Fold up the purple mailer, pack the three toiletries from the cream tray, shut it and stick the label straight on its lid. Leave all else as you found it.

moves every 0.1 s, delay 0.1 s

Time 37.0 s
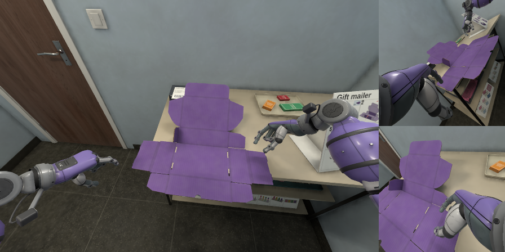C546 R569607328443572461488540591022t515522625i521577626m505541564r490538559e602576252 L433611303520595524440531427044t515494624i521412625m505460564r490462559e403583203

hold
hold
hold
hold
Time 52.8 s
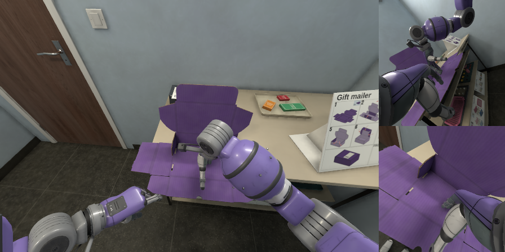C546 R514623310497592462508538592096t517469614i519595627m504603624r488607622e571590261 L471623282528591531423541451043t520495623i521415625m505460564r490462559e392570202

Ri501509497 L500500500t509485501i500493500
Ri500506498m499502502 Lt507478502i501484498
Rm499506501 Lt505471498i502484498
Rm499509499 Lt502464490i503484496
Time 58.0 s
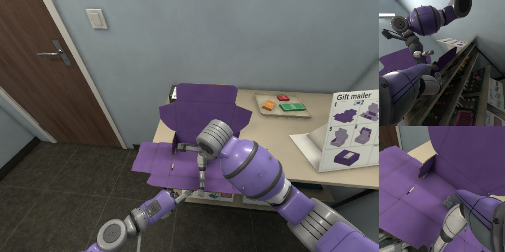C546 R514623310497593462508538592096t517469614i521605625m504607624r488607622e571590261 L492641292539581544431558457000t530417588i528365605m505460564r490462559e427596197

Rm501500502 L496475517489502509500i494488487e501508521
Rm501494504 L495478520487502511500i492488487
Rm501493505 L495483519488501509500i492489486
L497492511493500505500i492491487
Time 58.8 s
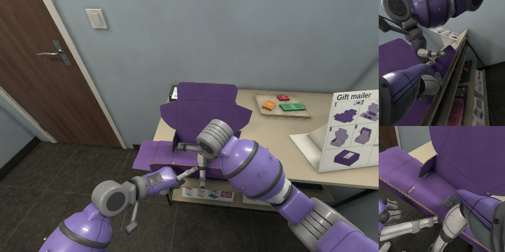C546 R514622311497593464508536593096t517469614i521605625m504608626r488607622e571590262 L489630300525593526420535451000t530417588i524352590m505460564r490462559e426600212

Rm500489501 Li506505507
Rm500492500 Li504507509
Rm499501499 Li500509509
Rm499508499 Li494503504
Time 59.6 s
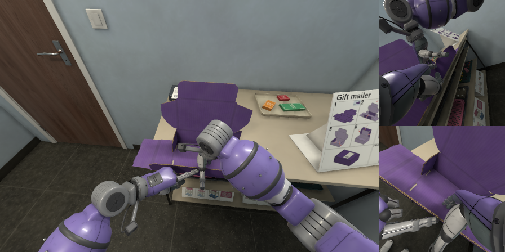C546 R514623310497592462508538592096t517469614i521606624m504605623r488607622e571590261 L489629300526593527420536451000t530417588i527358599m505460564r490462559e426600211

R501508491i500499500m499508500 L501512495506498494500
R501508490m499502502 L500512496506498493500i494496493
R500508490m499493505 L499510496504498495500i501496494
R500509489m499493505 L498506495501498497500i506496494
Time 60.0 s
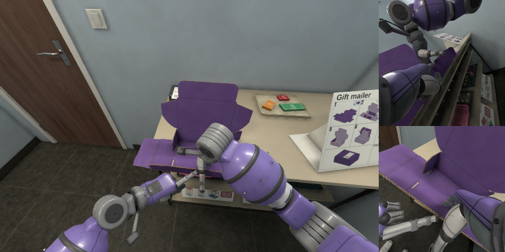C546 R514623308497593464508537593096t517469614i521602626m504612622r488607622e572591260 L490633298533588535424547454000t530417588i522353593m505460564r490462559e424598206

R500509487m499493505 L498504494500498498500i510496494
R500510486m499493505 L499503494i512497494
R501510488m499490505 L500503494500499499500i509497494
R501511491 L500502495i502499498
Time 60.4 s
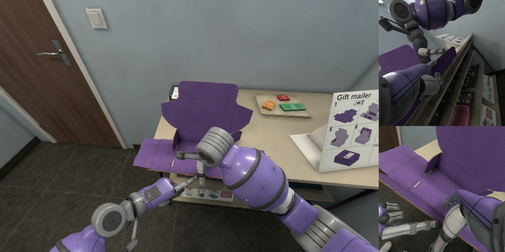C546 R514623306497594465508535593096t517469614i521601626m503620622r488607622e572592258 L490634296534587537426549454000t530417588i534350588m505460564r490462559e423597203

L500502496500500499500i494502504
Li492504508
Li493505508
Li497503504
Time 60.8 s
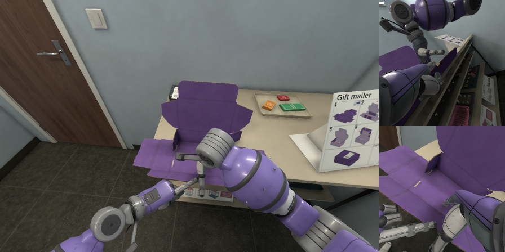C546 R514623305497594466508534594096t517469614i521601626m503620622r488607622e572592258 L490635294535586537427550454000t530417588i529353592m505460564r490462559e422596202

Lt498505507i498505506
Lt492518521i497511512
Lt490526526i496510510
Lt492525521i497512511
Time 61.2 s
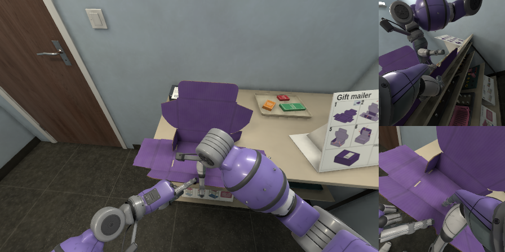C546 R514623305497594466508534594096t517469614i521601626m503621622r488607622e572592258 L490635294535586538427550454002t526427601i526361602m505460564r490463558e422596202

Lt496529516i497513511
Lt498529512i497513510
Lt498527508i497513510
Lt497523504i498511508
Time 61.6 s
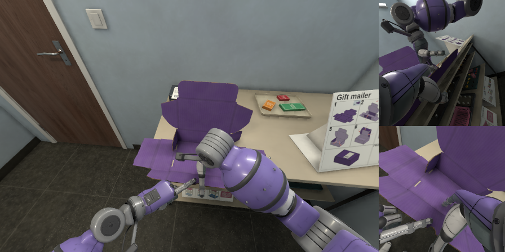C546 R514623305497594466508534594096t517469614i521601626m503621622r488607622e572592258 L490634294536585538427551454034t519462623i523367608m505460564r490463558e422596201

Lt497519501i499508506
Lt498517500i500508506
Lt498516499i501507505
hold
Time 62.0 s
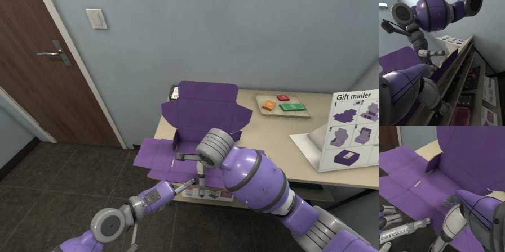C546 R514623305497594466508534594096t517469614i521601626m503621622r488607622e572592258 L490634294536585538427551454058t516486625i523367608m505460564r490463558e422596201

hold
L490484499495507501500i501506505r500500502
L481465497491514500500e466488522
L479456499490516500500i501503502
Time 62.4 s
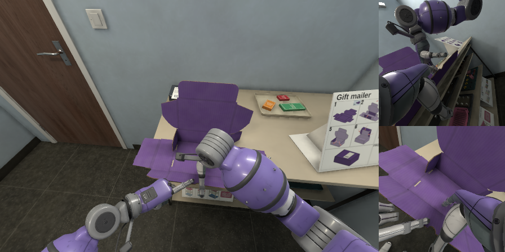C546 R513623305497594466508534594096t517469614i521601626m504620622r488607622e572592258 L487630293538587532424549457064t515495625i524372612m505460564r490463559e419595203

L481457504491515502500i497506504r500499500
L482458518493511505500i497505503
L486464532494506507500
L501479542494499510500
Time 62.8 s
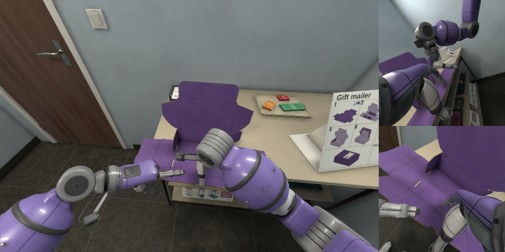C546 R514623305497594466508534594096t517469614i521601626m503620622r488607622e572592258 L479610299536592514414539466061t515495625i521379616m505460564r490462559e403588225

L518496546494493513500e521510561
L527505546494490514500e535514558
L529510545494489513500e541511553
L529519542494489511500
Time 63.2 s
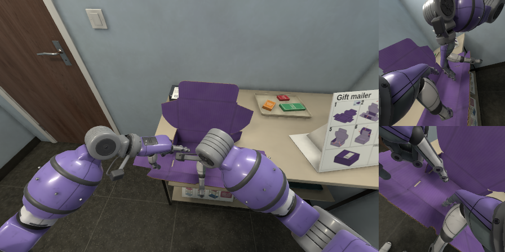C546 R514623305497594466508534594096t517469614i521601626m503620623r488607622e572592258 L486611316519598509414520454061t515495625i521379616m505460564r490462559e411591244

L529528537495489509500
L527536532495489509500
L524540528495490509500
L514533516
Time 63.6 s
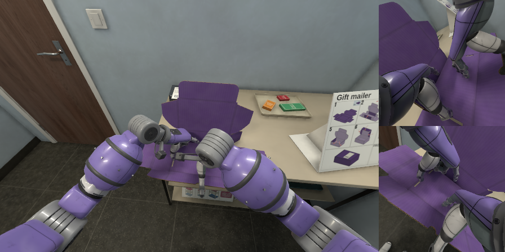C546 R514623305497594466508534594096t517469614i521601626m503620623r488607622e572592258 L498626333502600500421501438061t515495625i521379616m505460564r490462559e433594263

L506524505500499502500
L501514500t500499500
L499514498500500500500t499495500
Lt498495500
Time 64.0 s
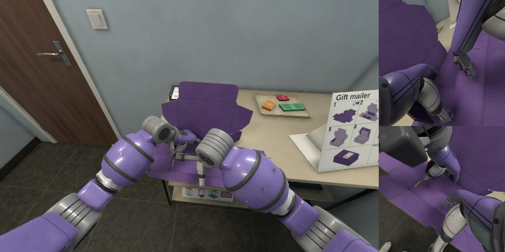C546 R514623306497594466508534594096t517469614i521601626m503621622r488607622e572592258 L500629336499600499422499437064t515498624i521379616m505460564r490462559e436594265

Lt496495500
Lt497495500i500509505
Li500515507
Li501516507
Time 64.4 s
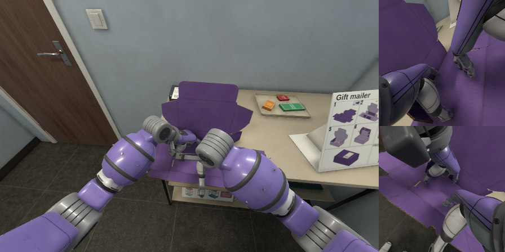C546 R514623306497594466508534594096t517469614i521602626m503621622r488607622e572592258 L499629335499600498422498437060t514497624i521383619m505460564r490462559e436594265

Lt497496500i500515505
Lt496496500i500512503
Lt495496500i500514503
Lt494496500i500517503
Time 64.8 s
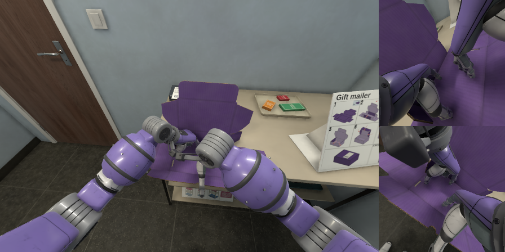C546 R514623306497594466508534594096t517469614i521602626m503620622r488607622e572592258 L500629335499600499423498437053t514497624i521398625m505460564r490462559e436594265

Li500517503
Li500517502
hold
hold
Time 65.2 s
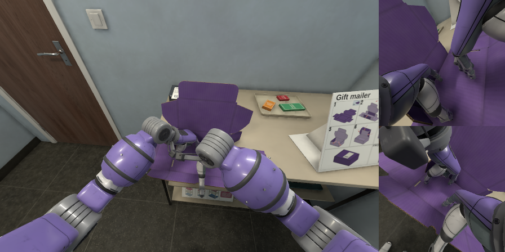C546 R514623305497594466508534594096t517469614i521602625m503620622r488607622e572592258 L500629335501600500423500437053t513499624i521404626m505460564r490462559e436594265

R501505495493502500500
R500499496494503500500
R499493499495503501500m499489504
R499488501498503501500m500496502 L496514497
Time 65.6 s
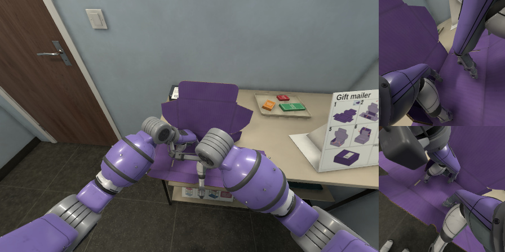C546 R513622304496593464510536593096t517469614i521602625m503608627r488607622e572592258 L500628335501600500423501437052t513500624i521406626m505460564r490462559e436594264

R498489497503502500500 L495514493
R498492489508501499500 L495514488
R498495485510500498500 L495514485
R498496486509500498500e508502493 L496514484
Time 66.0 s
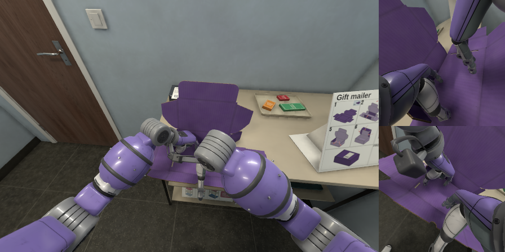C546 R513617301496596472513529595096t517469614i521602625m503607628r488607622e572593257 L500628333501600500423501437044t509494624i521408627m505460564r490462559e435595263

R499497492505500499500 L496515485
L497515486
hold
L498514494
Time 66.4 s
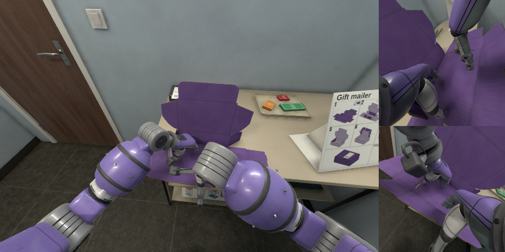C546 R513616298497598478513522597096t517469614i521602625m503607628r488607622e574593255 L499628330501600501422502437037t503487623i520409627m505460564r490462559e433596260

L498514496
hold
hold
L498514490
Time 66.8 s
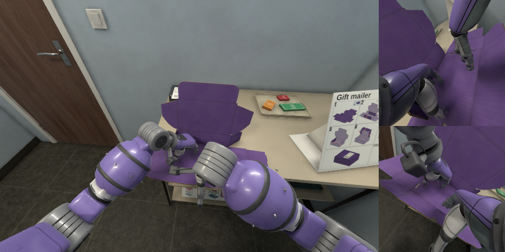C546 R513616298497597478513522597096t517469614i521602625m503607628r488607622e574593255 L499628330501600501422502437038t504488623i521410627m505460564r490462559e433596260

L497514486497500502500
L497514483496501503500
L497514483496501503500t515506501
L498514487t517505501
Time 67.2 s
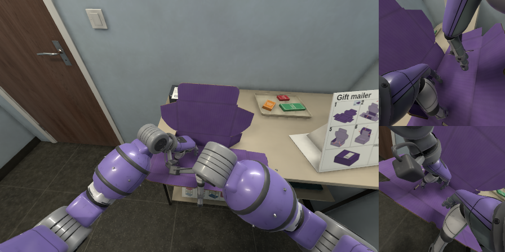C546 R513616298497597478513522597096t517469614i521602625m503607628r488607622e574593255 L499628327500600501422500437041t506490624i519408626m505460564r490462559e432596258

Lt517504501
Lt516502500
Lt514501500
Rt499502501 Lt509499500
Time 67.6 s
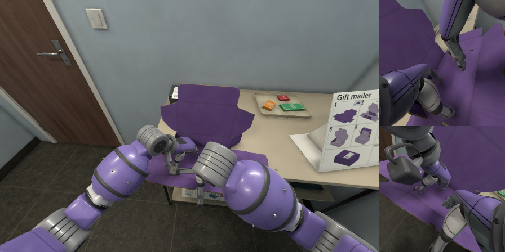C546 R513616298497597478513522597096t517469614i521602625m503607628r488607622e574593255 L499628325500600500423500437047t525495625i519407626m505460564r490462559e432597257

Rt499509505 Lt498498500
Rt498518508 Lt493497500
Rt497520507
Rt497527506 Lt495497500
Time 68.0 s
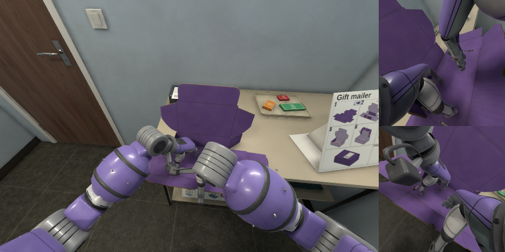C546 R513616298497597478513522597096t516482621i521602625m503607628r488607622e574593255 L499628325501600500423501436047t527495624i519407626m505460564r490462559e432597257

Rt498526504
Rt500524502 L498514495497502503500t496497500
Rt502519500
Rt502513499
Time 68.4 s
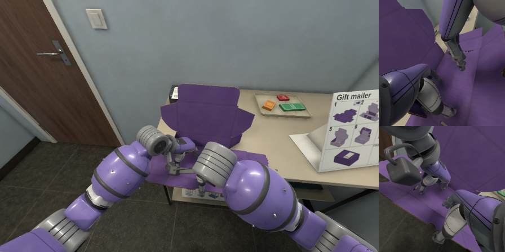C546 R513616298497597478513522597077t513512626i521602625m503607628r488607622e574593255 L499628325500600500423500436046t525495624i519406626m505460564r490462559e432597257

hold
hold
R498507496504500500500 L499514500
R497513493507500499500 L500514505
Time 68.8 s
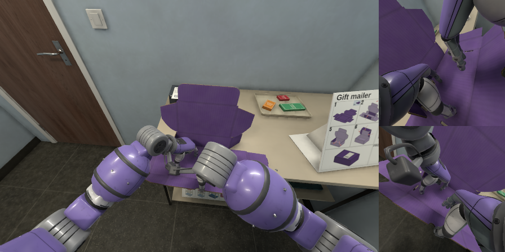C546 R512617298497598480513520597068t515522625i521603625m503607628r488607622e574594254 L499628326500600500423500437045t524494624i520408626m505460564r490462559e432597258

R499515499505500499500 L500514504
R501514507 L498514500t498498500
R501510507 Lt497499500
Ri500503499 Lt497499500
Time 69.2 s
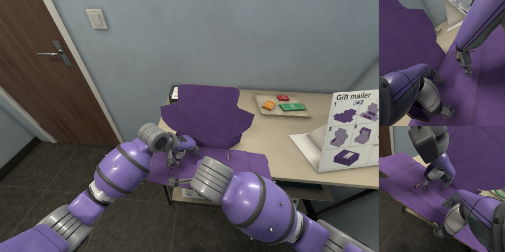C546 R512623298498599484513516598068t515521625i521603625m503607628r488607622e575595252 L500628328501600500422501437041t521492624i522413627m505460564r490462559e433596259

Rt499502499 Lt497499500
Rt497502499 Lt497499500
Rt496502499 Lt497499500
Rt496502500
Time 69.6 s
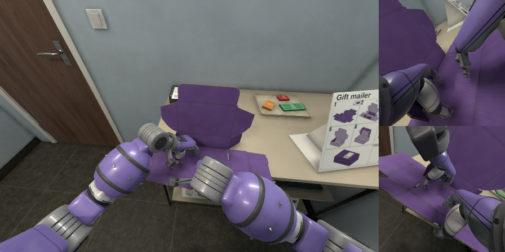C546 R512623299498599485513516598069t514522624i521605625m503607628r488607622e576595252 L500628328501600500422501437040t518491624i522413627m505460564r490462559e433596259

Rt496502500
Rt498501500
Rt500501500
R501497508496500500500t502501500
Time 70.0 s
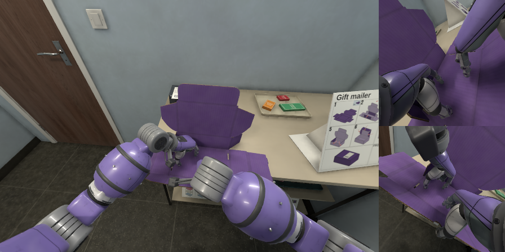C546 R512623299498599485513516598068t511523624i521605625m503607628r488607622e576595252 L499628328501600500422501438039t516491624i522413627m505460564r490462559e433596259

R502493517491500501500t504500500
R503492523488500502500t504501500
R503493525487500502500t505502500
R503496526488500502500
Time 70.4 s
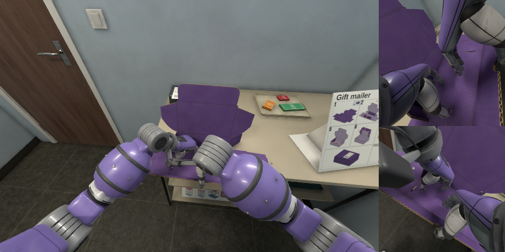C546 R513620305496596472513529595071t514520625i521605625m503607628r488607622e573593257 L499628328501600500422501437039t516491624i522413627m505460564r490462559e433596259

R503499526490500502500t501503500
R504501526494500501500t497504499
R504501525t495505499
R503501519t494506499
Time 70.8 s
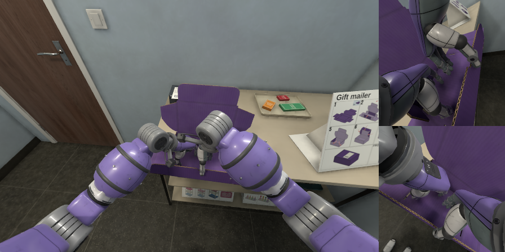C546 R514619315495591460512541591073t515518625i521605625m503607628r488607622e569589265 L499628328501600500422501437039t516491624i522413627m505460564r490462559e433596259

Rt493506499
R500501497t494507498
R499502487e505503494
R499502487
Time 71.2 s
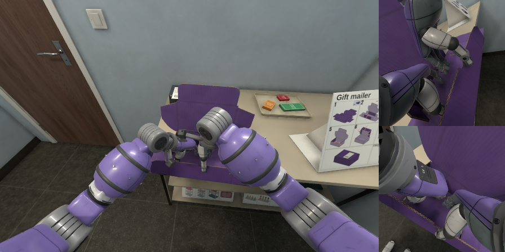C546 R514619316495591460512540591072t510519624i521605625m503607628r488607622e568588266 L500628328501600500422501437039t516491624i522413627m505460564r490462559e433596259

Rt501503500
Rt504502500
Rt507502501
R500502501t509502500
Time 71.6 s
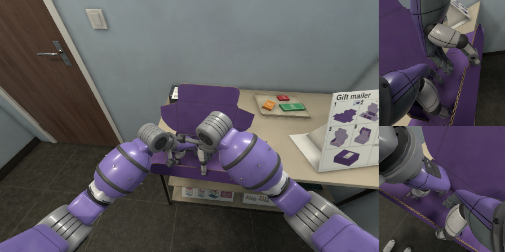C546 R514619313495592460512540591071t511520624i521605625m503607628r488607622e569589265 L499628328501600500422501437039t516491624i522413627m505460564r490462559e433596259

R500503497t509503500
R500505492t506503500
R500508492t501503500
R500509496t496503500
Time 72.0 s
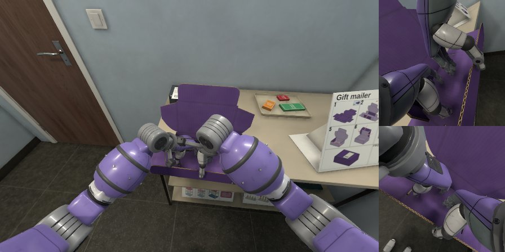C546 R514621311495592460512540591071t520520624i521605625m503607628r488607622e570589263 L499628328501600500422501437039t516491624i522413627m505460564r490462559e433596259

R501510500t491504499
R501512500t488505499m500499501
R501512499t488505498m500499501
R501512498t489505498m500499501
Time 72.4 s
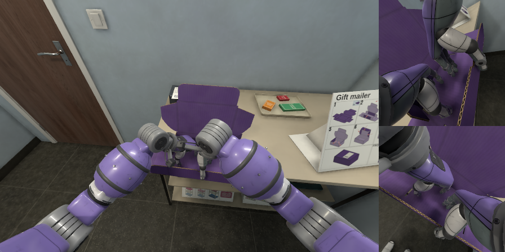C546 R514622311495593463513538592068t511521624i521605625m502604628r488607622e571590262 L499628328501600500422501437039t516491624i522413627m505460564r490462559e433596259

R501511498t495503499
Rt501502500
Rt508500501
L497507499499502502500
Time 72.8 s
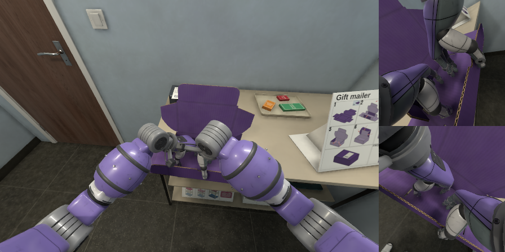C546 R514623311495593464513536592066t506523623i521605625m502602628r488607622e571591262 L499628328501600500422501437039t516491624i522413627m505460564r490462559e433596259

L497497500501505499500
L492489499503509497500i500506500
L486484496504512495500t499500500
L476484494504512493500t499500500
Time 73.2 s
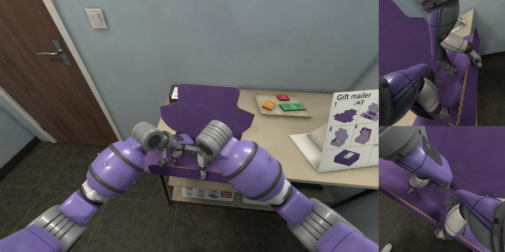C546 R514623311495593464512536592067t512521624i521605625m503601628r488607622e571590261 L497625327505600503416506445037t516490624i521418627m505460564r490462559e429595258

L468484495503511492500
L462484497503510492500e469489487
L460486499503508492500
L457491500503507493500
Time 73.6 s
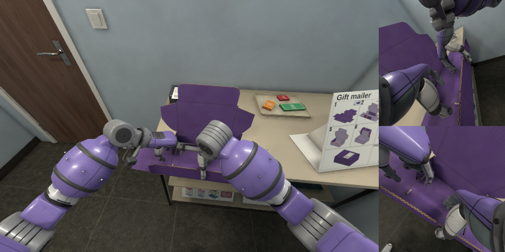C546 R514623311495593464512536592067t512521624i521605625m503601628r488607622e571590261 L483617325517598507410519460036t515490624i521418627m505460564r490462559e416591254

L457496501502505495500
L468499501501502497500
L487501501
L498501501499500500500
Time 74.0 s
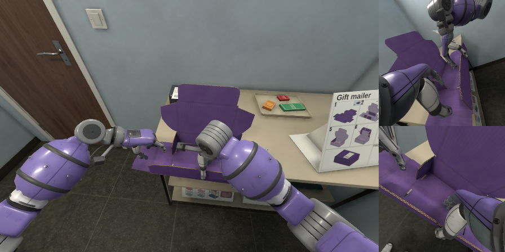C546 R514623311495593464512536592067t512521624i521605625m502601628r488607622e571590261 L469615325525596509410526466036t515490624i521418627m505460564r490462559e407586249

hold
L500501500t503491500i502492500
L489504497500500500500t515450486i507477496
L475509492t516438476i506478496
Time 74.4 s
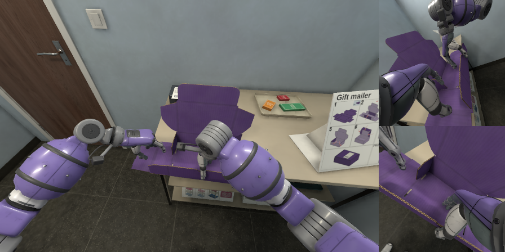C546 R514623311495593464512536592067t512521624i521605625m503601628r488607622e571590261 L468615325525597509410526466033t517485624i523413627m505460564r490462559e406586248

L467511490500499499500t512449474i504485496
L464512489t504475481i502491497
L464512489500499499500t501491492
L465511489t501495495
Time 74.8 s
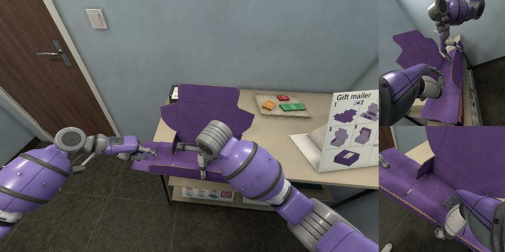C546 R514623311495593464512536592067t512521624i521605625m503601628r488607622e571590261 L454620320526596510410527465000t532425598i528392622m505460564r490462559e401584241

L475509486500499500500t501498498
L487506481t500499498
L496505477
L499504477t500500499
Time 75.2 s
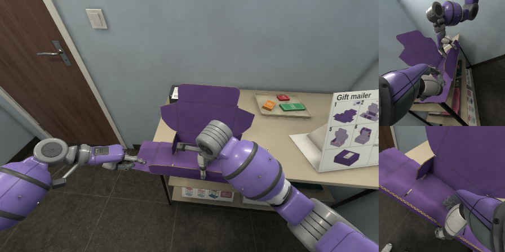C546 R514623311495593464512536592067t512521624i521605625m503601628r488607622e571590261 L445623313526596511411528464000t533422595i529390621m505460564r490462559e397581232

L507504483
L517504490
L522504500
L520503508
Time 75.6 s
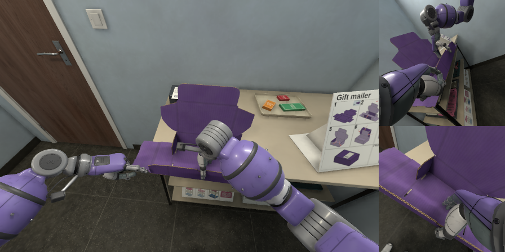C546 R514623311495593464512536592067t512521624i521605625m503601628r488607622e571591261 L449624306526596510411528464000t533422594i529390621m505460564r490462559e396581225

L518502522498502500500
L516501536495504500500
Rt501501500 L521500539493506500500
Rt502501500 L531499534491507500500
